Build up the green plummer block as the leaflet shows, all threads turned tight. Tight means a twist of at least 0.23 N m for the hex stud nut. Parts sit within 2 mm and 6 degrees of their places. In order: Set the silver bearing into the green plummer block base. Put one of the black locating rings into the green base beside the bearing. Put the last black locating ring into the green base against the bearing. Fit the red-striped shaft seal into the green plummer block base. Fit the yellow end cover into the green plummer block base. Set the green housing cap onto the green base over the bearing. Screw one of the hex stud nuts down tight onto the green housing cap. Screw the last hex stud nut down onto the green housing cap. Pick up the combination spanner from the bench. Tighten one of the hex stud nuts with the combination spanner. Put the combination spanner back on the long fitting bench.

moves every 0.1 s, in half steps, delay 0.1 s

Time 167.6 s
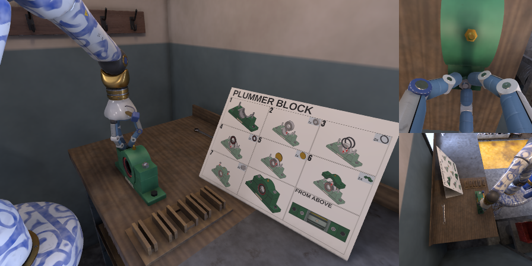C526 R441584408500600500401500487013t500486646i512505646m487510646e431482338

R500500502500612500500t500514493
R500500502500612500500m516487490
R502500502498612500500
R502500502498612500500
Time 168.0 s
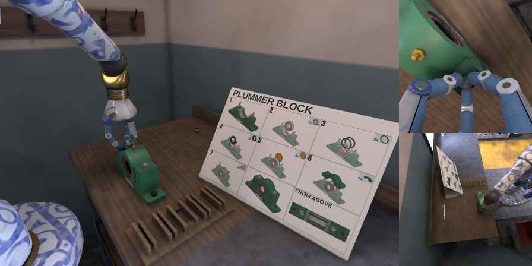C526 R441584408500600500424500565013t500486646i512505646m488510646e426481340

R502500500500612498500
R502500500500614498500
R502500500500612500500
R504500501500612500500
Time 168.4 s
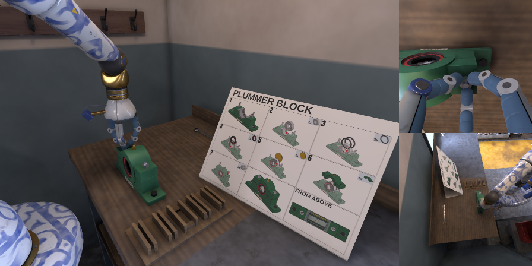C526 R441584408500600500498500600012t500487646i512505646m488509646e423480341

R504500501498612500500e495500503
R502500500498612500500
R502500498500614498500i481492489m515490491
R502500498500612498500i482492490m515491491
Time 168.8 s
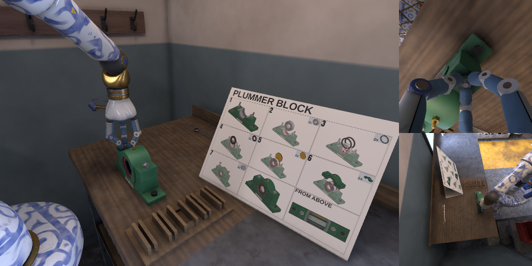C526 R441584409499600500574501568012t500486646i512506646m488508646e421480342

R502500498500610500500
R504500499498612500500
R502500498498612498500
R503500496498614498500
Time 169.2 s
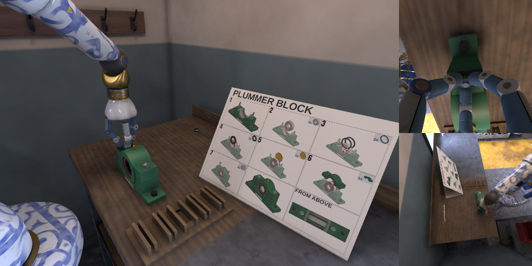C526 R441584409499600500600501490012t500486646i512506646m488508646e418480343

R503500496500612498500
R503500496500612498500i482491489m516492491
R503500496498604500500
R502500498498566500500
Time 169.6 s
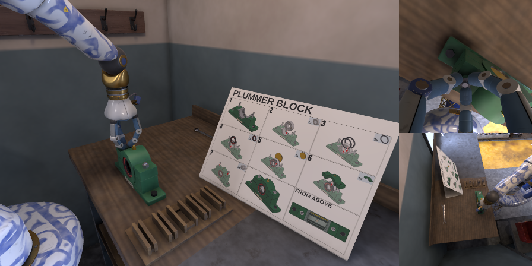C526 R441584409500600501560501420011t500486646i511505646m488507646e416479344

Rt501511494i489494494m510495494
Rt500508496i488494493m511493493
R500506498500500500500t500509495i487493492m512492492
hold
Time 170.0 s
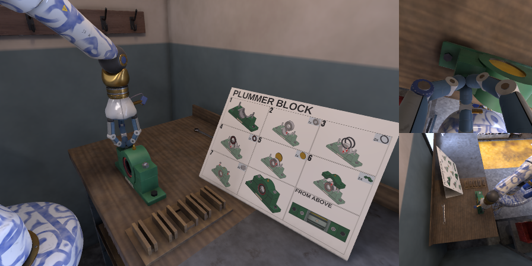C526 R441583409500600500543500410004t500491644i508504644m491506644e415479344

hold
R500506500498496500500
R500504500498492500500t500504497i492496495m508495495
R500504500500484500500t500495501i502502500m498500500
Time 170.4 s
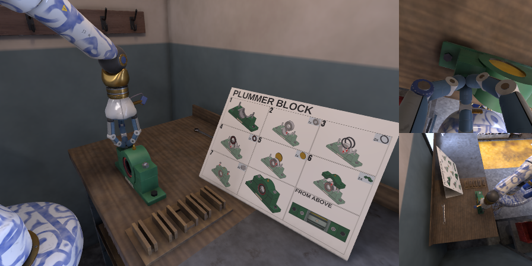C526 R441583409500600500543500410004t500491644i508504644m491506644e415479344

R500504500500470500500t500489502i509506502m492504502
R500502500500438500500t500488503i511507503m490505503
R500502500500406502500t500488503i508505502m490506502e515500497
R500500498500392502500t500495501m496502501
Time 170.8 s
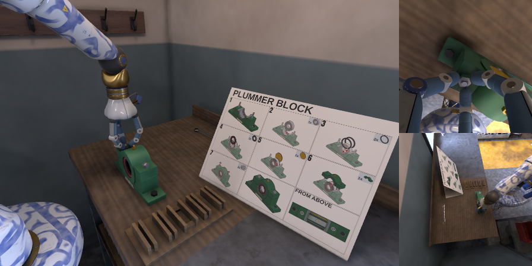C526 R441584409500600500571500430023t500480646i516510646m483509646e416479344

R500500498500392500500t500499500
R500500500500392500500t500502500m501499500
R500500500500392500500
R500500500500392502500m501500500
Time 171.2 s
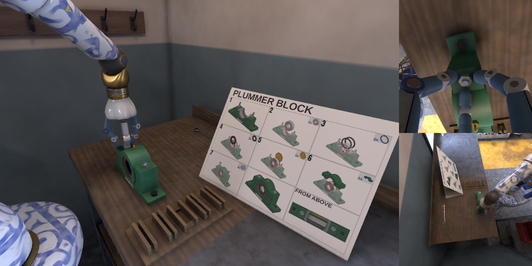C526 R441584408500600500600500504027t500478647i518511646m481510647e418479343

R500500500500392502500
R500500502500394502500
R500500500500392500500
R500500500502392500500
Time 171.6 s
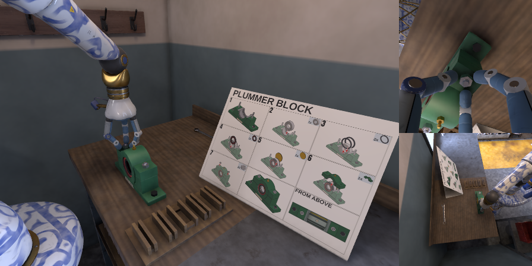C526 R441584409500600499566501575027t500479647i518511646m482511647e420480342

R500500500502392502500
R500500500500392502500
R500500500500392500500e518504493
R500498500500392500500
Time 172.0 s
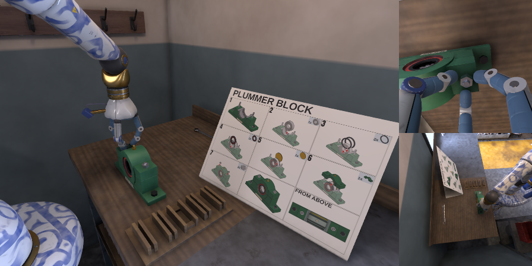C526 R441584409500600500491500600027t500479647i518511646m482511647e422480342

R500498500500392500500
R500500500500392500500
R500500500500394502500
R500500500500392502500
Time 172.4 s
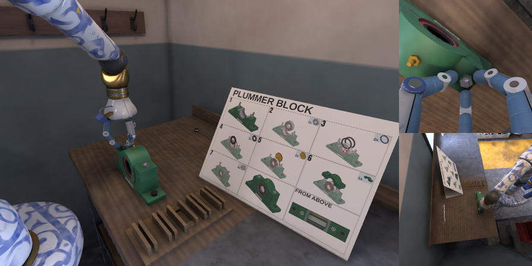C526 R441584408500600500421500562027t500479647i518511646m482511647e425480340

R500500500502400500500
R500502500502436500500
R500504500500478500500
hold
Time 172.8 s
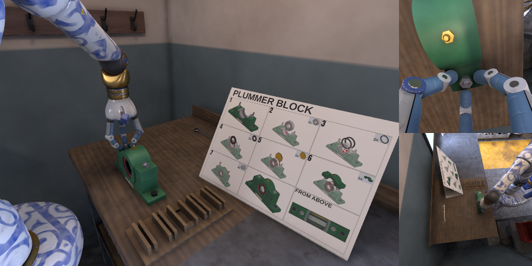C526 R441584408500600500400500508027t500479647i518511646m482511647e429481339

hold
R500502500500498500500t500503500i498499500m503498500
R500502500500496500500t500505500i496498500m505497500
Rt500505500m501499500
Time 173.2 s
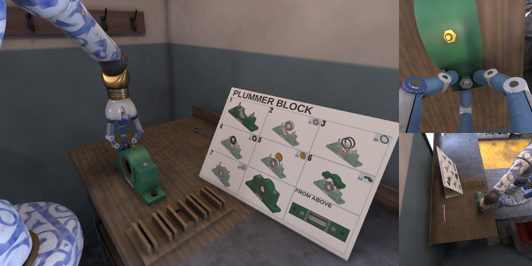C526 R441584409500600500400500506025t500481647i518510646m482510647e429481339

R498502498500506500500t500505500i496497500
R500502498500544500500t500505500i496497500
R500502500500584500500t500505500i496498500
R500502500500602500500t500501500i499500500m503497499
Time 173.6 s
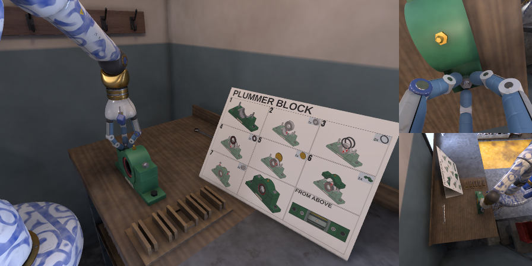C526 R441584409500600500404500527019t500486647i514507647m482512648e428481339

R500504498498606500500t500505497i492498496m511491495
R500504498498608502500t500511494i485494492m516483490
R502504498500608500500t500515492i482491489m519480488
R503502496500608500500i484492490m515477488
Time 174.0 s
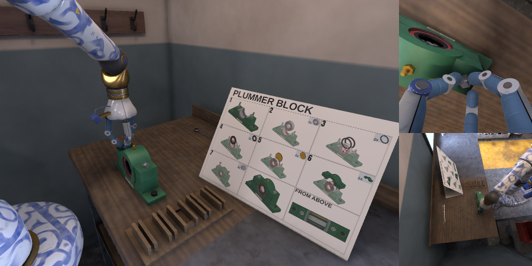C526 R441584409500600500451500587019t500486647i512506646m488522647e424480341

R503502496500608500500m509473490
R502504498498608500500i487493492m506488494
R502508498498608500500t500507496m508489494
R502508498498608500500e499500504
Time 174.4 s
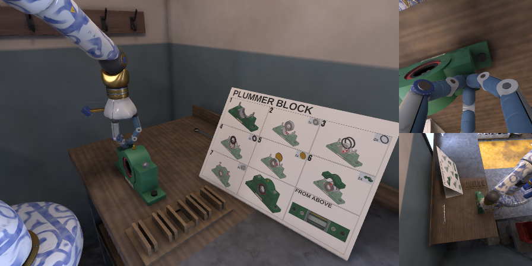C526 R441584409500600500527500596005t500492644i509505644m493510643e421480342

R503508496498608500500
R503508496500606500500
R503508496500606498500
R501508496498608500500
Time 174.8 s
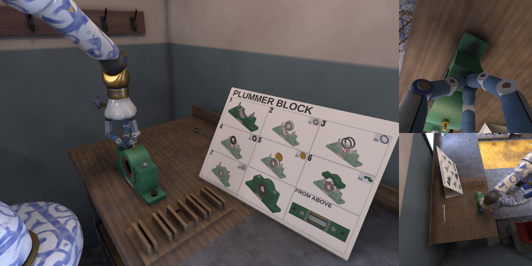C526 R441584409499600500587500549005t500491644i510504644m493510643e420480342

R500508498498608500500
R500508498498606500500
R500508498500600498500
R500508498500562498500
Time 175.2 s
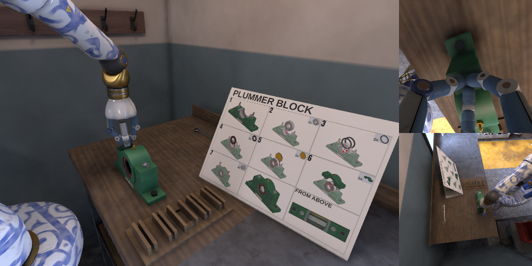C526 R441584409499600500596501473005t500491644i510504644m493510644e418479343

R500508498498524500500
hold
hold
R500508498500502500500t500509496i486494493m509491494
Rt500504498i491497495m504494496
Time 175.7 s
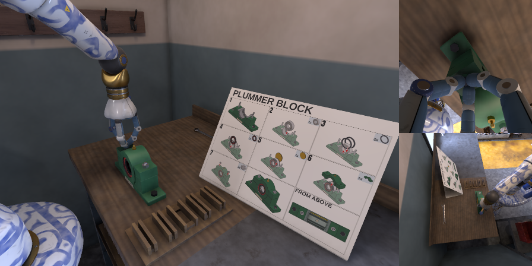C526 R441584409500600500590500456005t500491644i510504644m494509643e417479344

Rt500495501i501503500m496499501
Rt500488502i507506502m490502503
Rt500487503i509507503m488503504
R500506500t500486504i509507503m489502503
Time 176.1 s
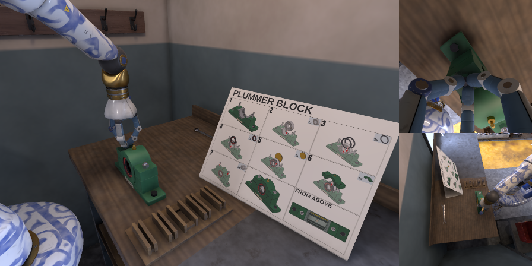C526 R441584408500600500590500456009t500489643i512506644m490509644e417479343

Ri504503501m495500501
Rt500498501i503502501m496500501
Rt500502500
R500496500i503502501m497501501
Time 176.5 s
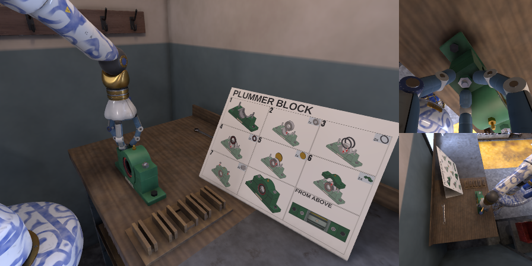C526 R441584409500600500590500456027t500476647i518510646m483510646e417479344

R500492500
R500490500i501500500m499500500
R502490500i499499500m501500500
hold
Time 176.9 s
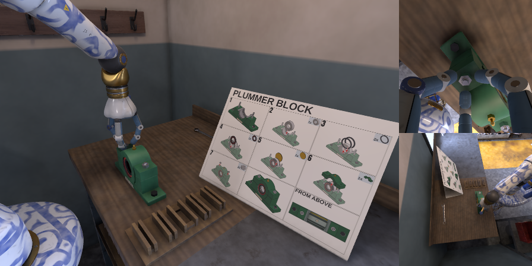C526 R441583409500600500590500456029t500478647i520512647m480511647e417479343

hold
hold
R500484498
R502464500
R511450508502500498500
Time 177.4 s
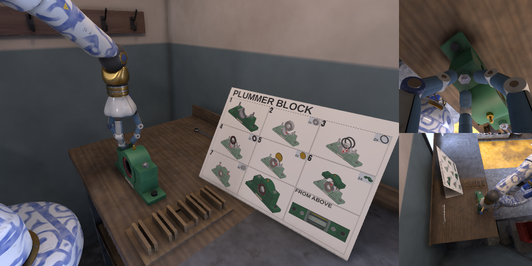C526 R441581409500600500590500455028t500478647i519511647m481511647e416479342

R523448519503498496500
R544462535504498493500
R561478551506496491500
R573492562506496491500
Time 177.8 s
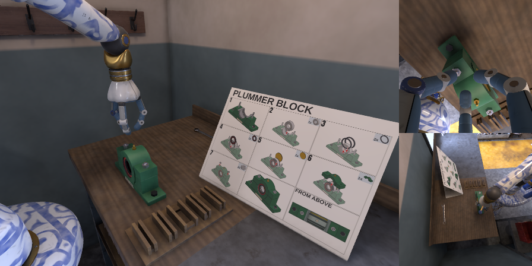C526 R446571413503600502590498456028t500478647i519511647m481511647e416479342

R579498565506496489500
R580500567509496487500
R580500567511496488500e542532543
R580502567511496488500e544536544
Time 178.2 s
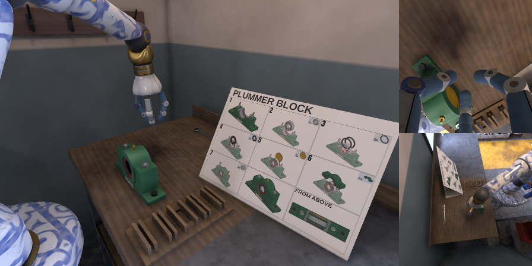C526 R463570427510599507591494459028t500478647i519511647m481511647e424484352

R582502568509496487500e542540545
R580502569509496487500e538546546
R580502569511496488500
R582502568511494486500
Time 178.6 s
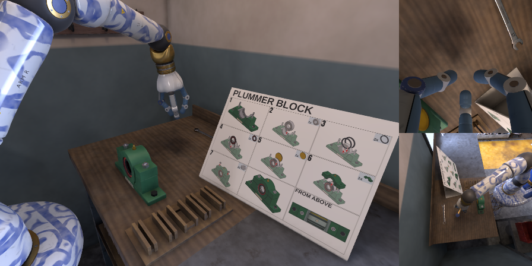C526 R481570442517598513591489461028t500478647i519511647m481511647e434494363

R582502568511494486500
R582502570511496488500
R580504569511496488500
R570518557511496488500
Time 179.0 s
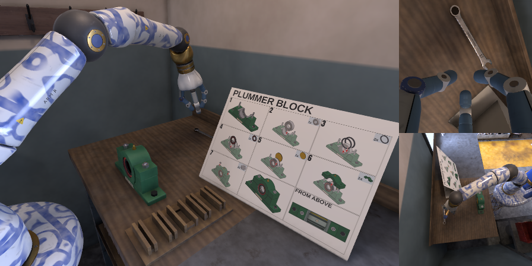C526 R499570456525595520592484463028t500478647i519511647m481511647e442509374

R560536547511496488500
R549556539511496488500
R540572535510496490500
R531580529508496489500
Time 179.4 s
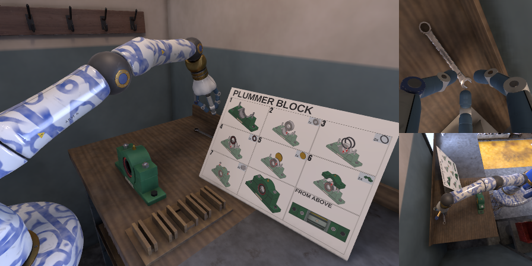C526 R512577467531591527591479464028t500478647i519511647m481511647e448527382

R523580527508496491500
R513564517
R505544507503498496500
R500524502
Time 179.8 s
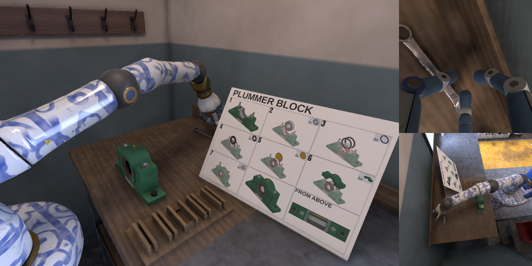C526 R518593472535588532591477465028t500478647i519511647m481511647e451536385

hold
hold
hold
R500514498505500503500
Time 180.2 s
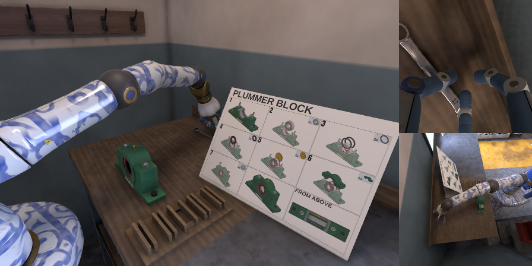C526 R518596473536588533591476466028t500478647i519511647m481511647e450536384

R502530498509500506500
R502534500
R500530500
R498522500
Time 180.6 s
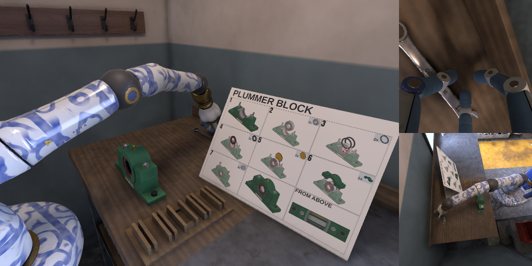C526 R518602473534587536591479465028t500478647i519511647m481511647e452535383

R500514498
R496506497500500502500
R493502494497500504500
R488500489497500505500
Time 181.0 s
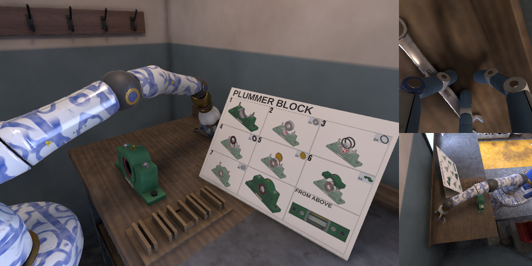C526 R517604472533588536592480465028t500478647i519511647m482511647e452536383

R481500484494500507500
R476500477492500509500m499499500
R471500474490500510500
R469500471487500512500
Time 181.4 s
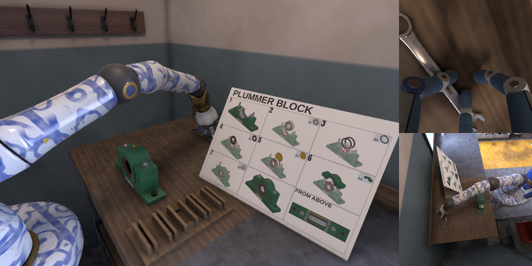C526 R513604468528591532592483466027t500478647i519511647m482511647e452532382

R466500469487498514500m498499500
R466500469489498514500m499500500
R466500469489500514500
R467500471487500512500e504486489
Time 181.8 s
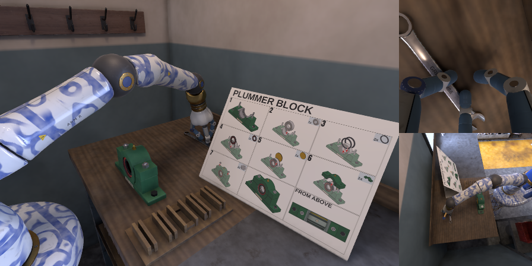C526 R505605461519595524594489468027t500478647i519511647m482510646e451527380

R473500474490500510500e504488491
R480500480492500509500
R482500486494500507500
R489500492497500505500
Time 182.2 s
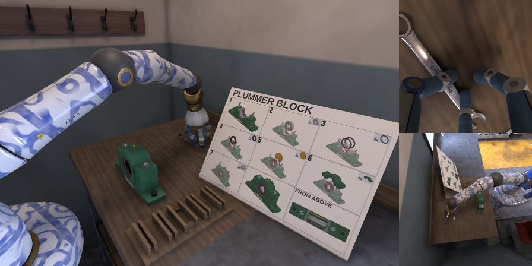C526 R500605456512598517595494469027t500478647i519511647m482511646e451524378

R495498495497498504500
R498488498498496502500
R500476500498488502500
R502470500493458503500
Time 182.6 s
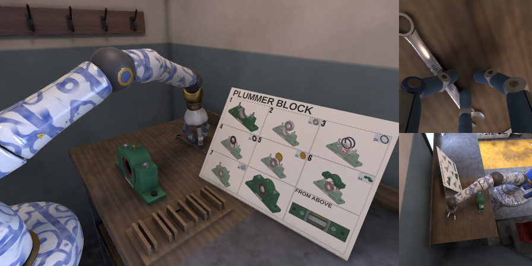C526 R498603455510598516596495471027t500478647i519511647m482510646e451523378

R500474500487426505500
R495484495483410505500
R488496489483410503500
R484504487484410499500
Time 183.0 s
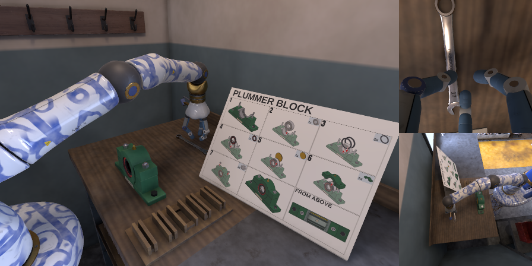C526 R497599454501600508597497526027t500478647i519511647m482510646e454530380

R484508487486418497500
R489504492490450498500
R495502497496482499500
hold
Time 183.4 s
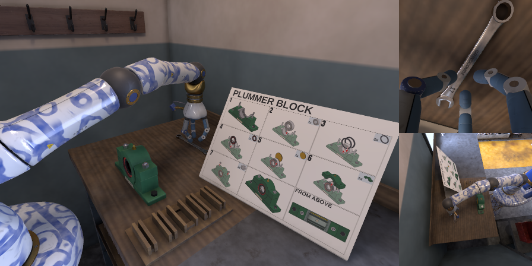C526 R495600452500600500574500567027t500478647i519511647m482510646e453534382

hold
R500498500
Rt500492503i507504503m492505503
Rt500473506i524514506m475514506
Rt500452503i540523503m459524503
